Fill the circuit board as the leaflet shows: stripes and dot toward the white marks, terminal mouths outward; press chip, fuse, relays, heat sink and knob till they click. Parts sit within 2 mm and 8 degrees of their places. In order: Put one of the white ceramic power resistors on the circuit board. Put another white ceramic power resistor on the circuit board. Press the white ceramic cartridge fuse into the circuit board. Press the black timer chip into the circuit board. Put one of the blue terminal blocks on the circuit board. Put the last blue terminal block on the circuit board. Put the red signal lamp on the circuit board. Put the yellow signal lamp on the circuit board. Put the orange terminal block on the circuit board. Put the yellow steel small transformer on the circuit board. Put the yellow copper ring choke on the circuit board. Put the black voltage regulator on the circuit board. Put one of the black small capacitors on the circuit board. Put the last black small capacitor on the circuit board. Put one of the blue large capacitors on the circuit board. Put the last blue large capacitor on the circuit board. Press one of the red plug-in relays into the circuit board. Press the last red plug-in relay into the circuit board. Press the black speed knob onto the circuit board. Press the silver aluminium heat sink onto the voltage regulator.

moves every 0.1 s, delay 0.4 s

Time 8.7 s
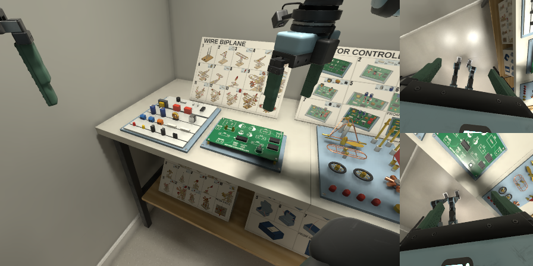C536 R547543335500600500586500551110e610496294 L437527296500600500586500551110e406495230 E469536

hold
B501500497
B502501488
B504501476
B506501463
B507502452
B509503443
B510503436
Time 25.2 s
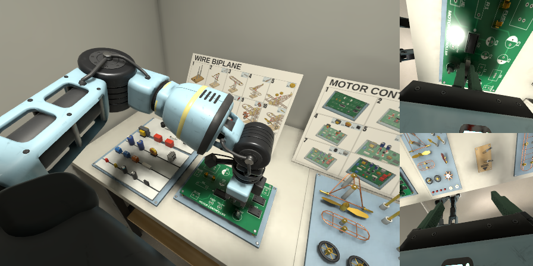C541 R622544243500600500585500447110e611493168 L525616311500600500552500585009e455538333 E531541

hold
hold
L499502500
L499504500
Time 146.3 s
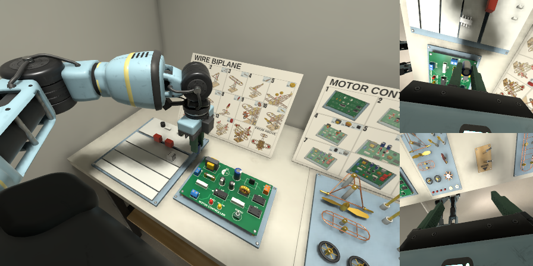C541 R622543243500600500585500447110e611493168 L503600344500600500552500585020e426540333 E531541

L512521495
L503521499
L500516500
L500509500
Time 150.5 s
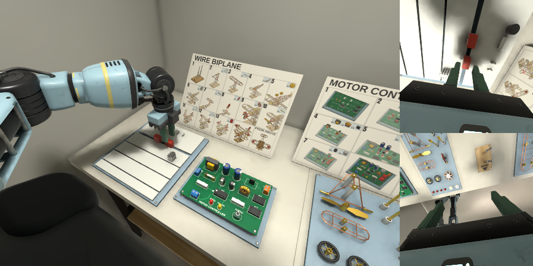C541 R622544243500600500585500447110e611493168 L471612370500600500552500585028e407545328 E531541

L500504500
L500509500
L500514500
L501516501
L500513500
L500508500
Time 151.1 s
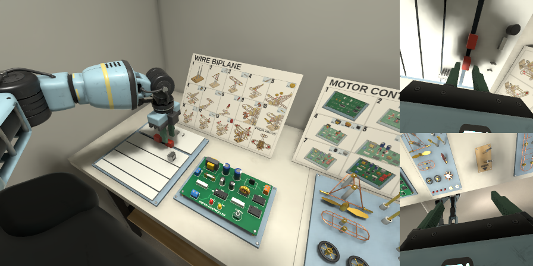C541 R622544243500600500585500447110e611493168 L471614370500600500552500585028e407546328 E531541

hold
L500501500
L500500500500500500479
hold
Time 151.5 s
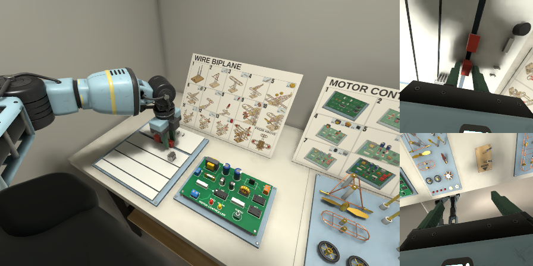C541 R622544243500600500585500447110e611493168 L471619370500600500552500585028e408548328 E531541

hold
hold
hold
L500500500
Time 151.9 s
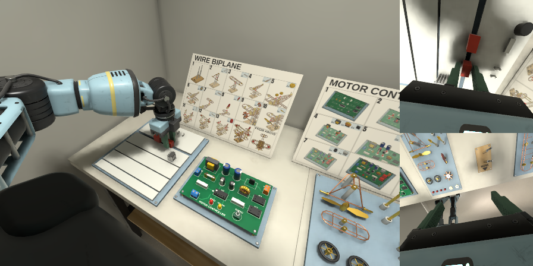C541 R622544243500600500585500447110e611493168 L471620370500600500552500585018e408548328 E531541

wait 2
L500490500
L502478498
L511466491
L521462483
L531469475
L538481469e519490507
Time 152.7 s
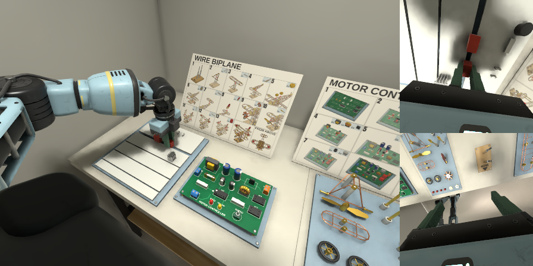C541 R622544243500600500585500447110e611493168 L471617370500600500552500585017e408547328 E531541

L542492465e524493508
L543498464e530497509
L544500464e531499508
L544500464e534499507
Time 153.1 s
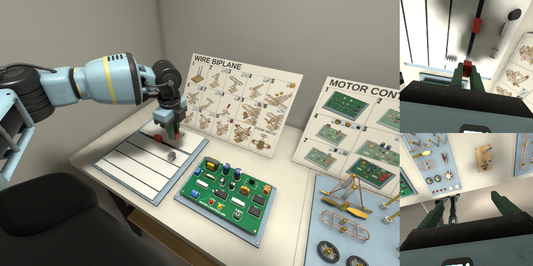C541 R622544243500600500585500447110e611493168 L481603362500600501552500585017e413542330 E531541

L544499465e538498506
L543501465e540499504
L543501464
L544499464
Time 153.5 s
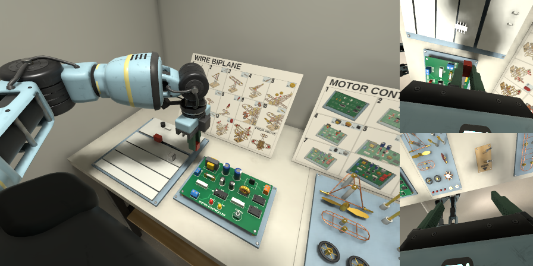C541 R622543243500600500585500447110e611493168 L500602346500600500552500585017e426540333 E531541

L544502464
L543500465
L541502467
L536505471e540501491
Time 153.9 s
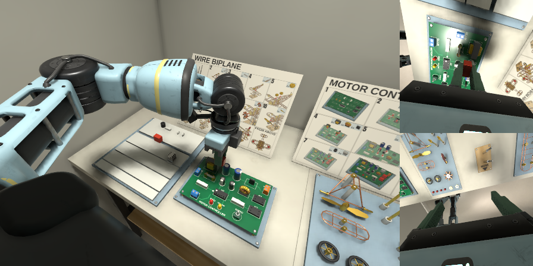C541 R623544243500600500585500447110e611493168 L519602331500600500552500585017e445541335 E531541

L522515482e524505494
L507522494
L500519501
L499513501
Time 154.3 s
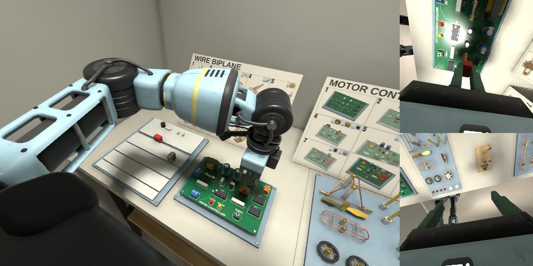C541 R622544243500600500585500447110e611493168 L537603316500600500552500585017e464542331 E531541

L500506500
hold
hold
hold
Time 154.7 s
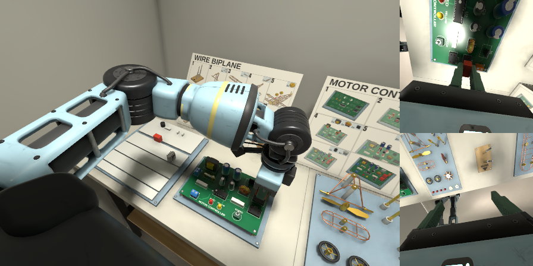C541 R622543243500600500585500447110e611493167 L541609312500600500552500585017e466544330 E531541

L499503500
L500506500
L500506500
L500505500
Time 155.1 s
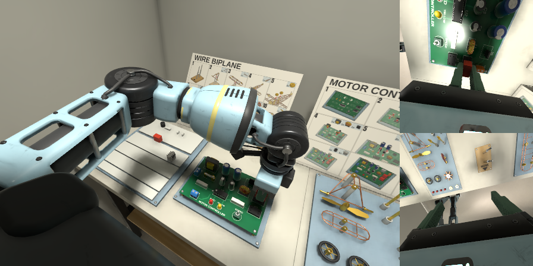C541 R622543243500600500585500447110e611493167 L541611312500600500552500585017e466545330 E531541

L500505500
L500508500
L500510500
L500512500
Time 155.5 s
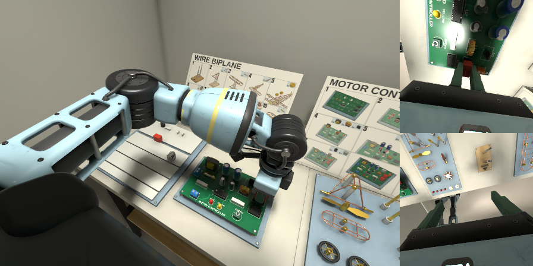C541 R622543243500600500585500447110e611493168 L540613312500600500552500585017e466546330 E531541

L500515500
L500517500
hold
hold
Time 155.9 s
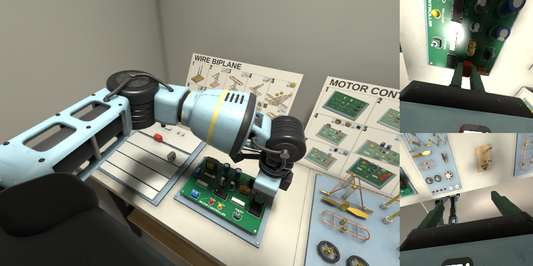C541 R622543243500600500585500447110e611493168 L541614313500600501552499586017e467547331 E531541

L500509500
L500504500
L500500500
L500498500
hold
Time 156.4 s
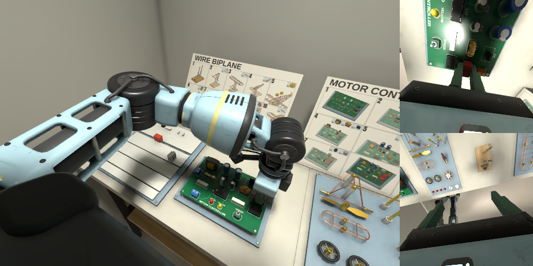C541 R622543243500600500585500447110e611493168 L541615313500600500552499586017e467547331 E531541

hold
hold
hold
L500498500500500500510
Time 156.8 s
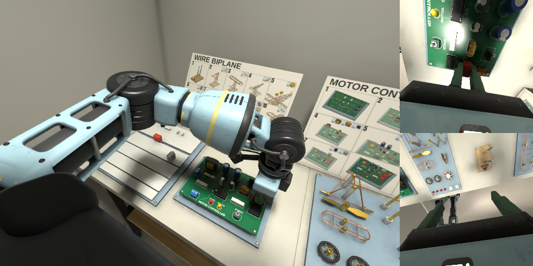C541 R622543243500600500585500447110e611493167 L540615312500600500552500586017e466547330 E531541

L500498500500500500507
hold
hold
L500496500
L500488500
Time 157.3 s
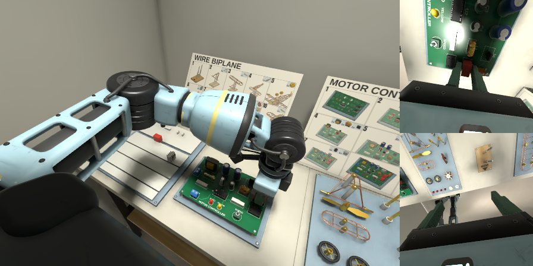C541 R622543243500600500585500447110e611493167 L541614312500600500552500586024e466547330 E531541

L494482504
L484480512
L473484521500500500506
L463491530
L456498534e454496507
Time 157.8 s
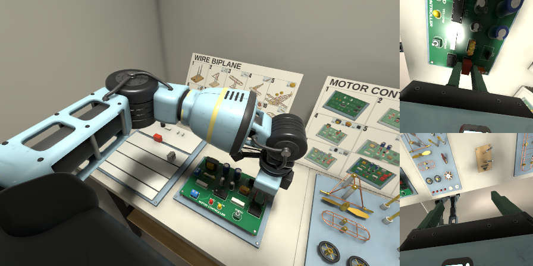C541 R622543243500600500585500447110e611493167 L540610313500600500552500585024e465545331 E531541

L455500535e454496504
L455500535
L455500535
L455501535
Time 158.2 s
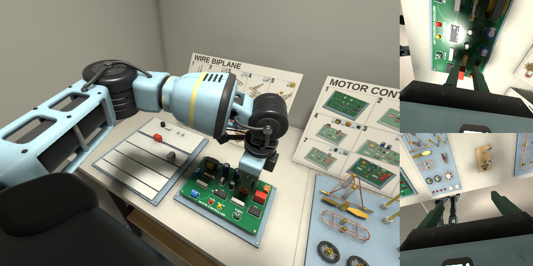C541 R622543243500600500585500447110e611493167 L527605323501600500552499586030e448542334 E531541

L456500535
L456500535
L456500535e467498492
L455500535
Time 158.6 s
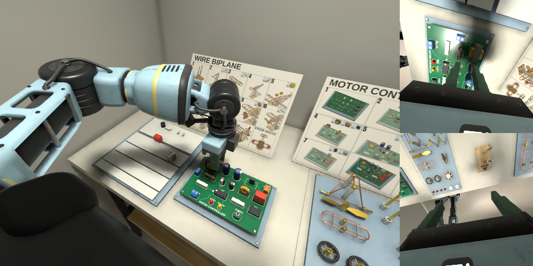C541 R622544243500600500585500447110e611493168 L508605338501600500552500585030e429542334 E531541

L455500535
L455501535
L456502535
L459504533
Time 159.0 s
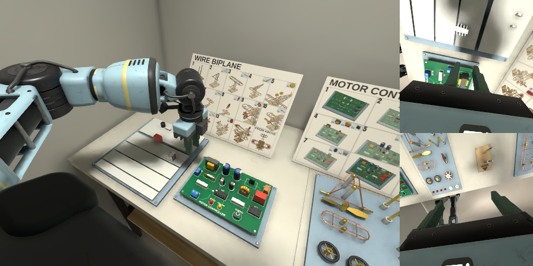C541 R622544243500600500585500447110e611493168 L489605354500600500552500585030e413542330 E531541

L465509528
L474514521
L483516514e498502499
L492513507
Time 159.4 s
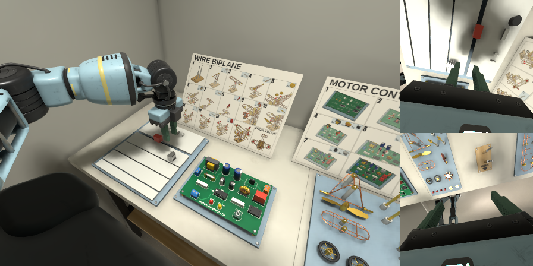C541 R622543243500600500585500447110e611493168 L470606369500600500552500585030e404544327 E531541

L498506502
hold
hold
hold
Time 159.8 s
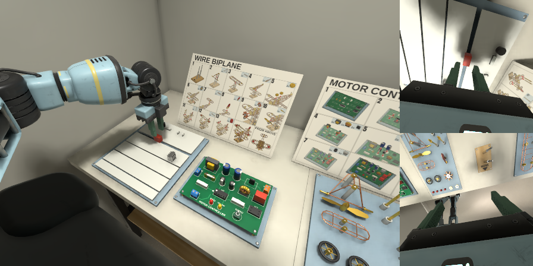C541 R622543243500600500585500447110e611493168 L459612377500600500552500586030e403545326 E531541

L500504500
L500509500
L500514500
L500515500
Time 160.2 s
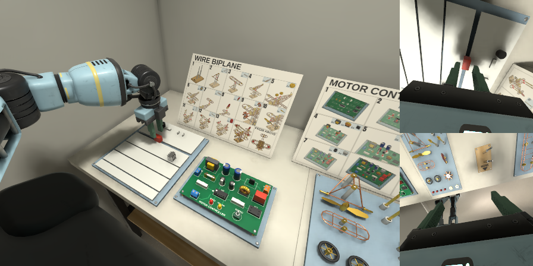C541 R622544243500600500585500447110e611493168 L459613377500600500552500585030e403545326 E531541

L500513500
L500508501
hold
L500501500
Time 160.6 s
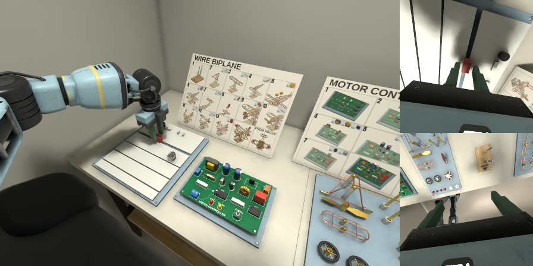C541 R622544243500600500585500447110e611493168 L459618377500600500552500585030e403547326 E531541

L500500499500500500478
hold
hold
hold
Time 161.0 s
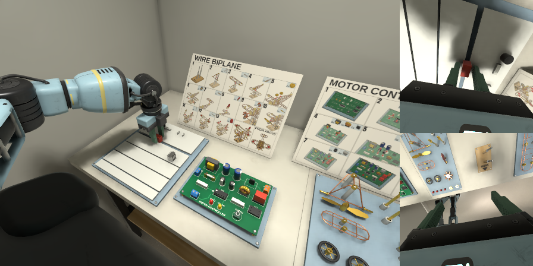C541 R622544243500600500585500447110e611493168 L459620377500600500552500586030e404548326 E531541

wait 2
L500490500
L502479498
L509468491
L518464483
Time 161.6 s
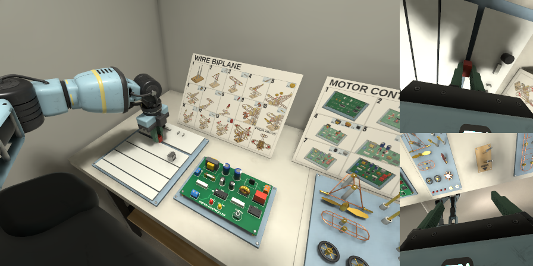C541 R622544243500600500585500447110e611493168 L459620377500600500552500585017e403548326 E531541

L528469474
L535480468e510490505
L538491465
L539497463
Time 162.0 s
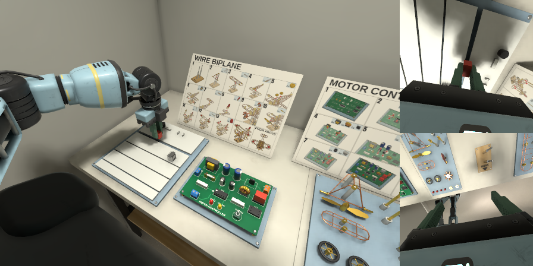C541 R622544243500600500585500447110e611493168 L462610375500600501552499586017e402544326 E531541

L540499462
L539501463
L539501463e528497509
L540500463
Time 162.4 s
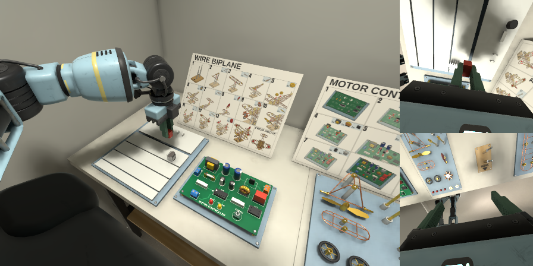C541 R622543243500600500585500447110e611493167 L476602360500600501552500586017e408541328 E531541

L540500463
L539501463
L539500463
L540500463e541497504
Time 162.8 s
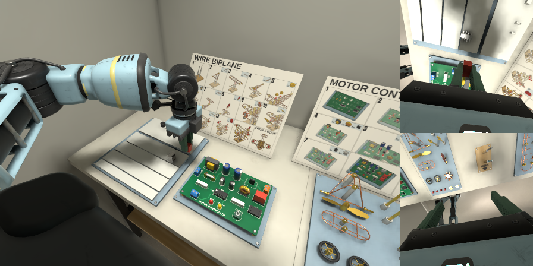C541 R622543243500600500585500447110e611493168 L494602344500600500552500586017e420540332 E531541

L540500463e545496501
L539500463
L539502464
L536509466
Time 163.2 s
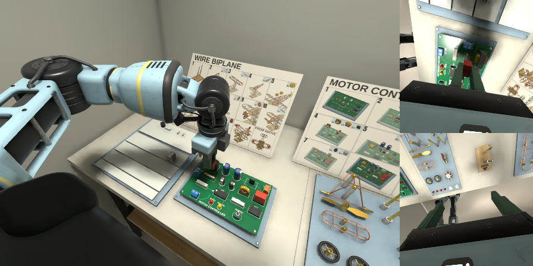C541 R622543243500600500585500447110e611493168 L511602328500600500552500586017e436540334 E531541

L530513472
L522516479
L512517489
L504514496
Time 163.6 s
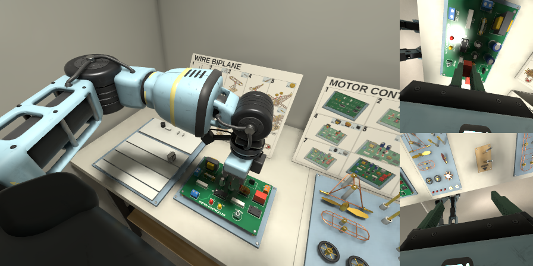C541 R622544243500600500585500447110e611493168 L528603312500600500552500586017e456541333 E531541

L500508499
L500503500
hold
hold
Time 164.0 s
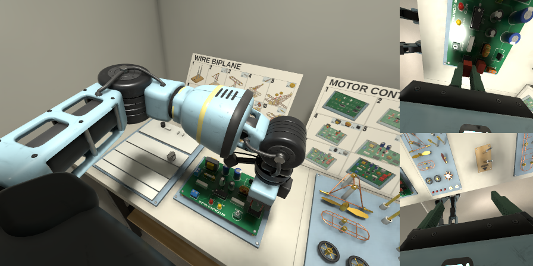C541 R622543243500600500585500447110e611493168 L536610305500600500552500586017e464545331 E531541

L500503500
L500506500
L500506500
L500505501
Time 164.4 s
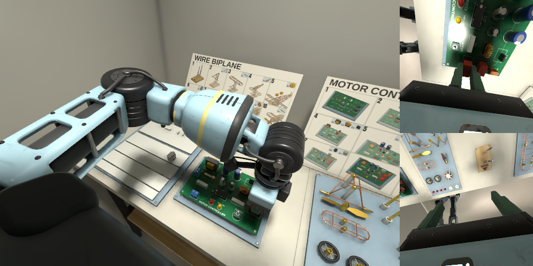C541 R622543243500600500585500447110e611493168 L536611304500600500552500586017e464546331 E531541

L500505501
L500508501
L500510501
L500513501
